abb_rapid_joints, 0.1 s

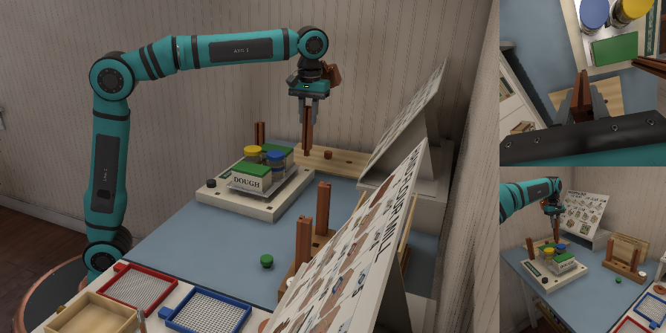R joints -10 7 80 0 93 -57, 717 114 210, 0 -1 -100, -92 40 0, 26. Base. Camera 674 -1053 616, -11 89 -44, 99 11 -2
MoveAbsJ [-10.0,6.9,80.3,-0.3,92.5,-56.7], vmax, fine, tool0;
g_MoveTo 25.6;
Set_base [0.0,0.0,0.0];

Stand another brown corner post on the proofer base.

MoveAbsJ [-10.8,7.0,84.8,-0.4,88.0,-55.3], vmax, fine, tool0;
g_MoveTo 0.0;
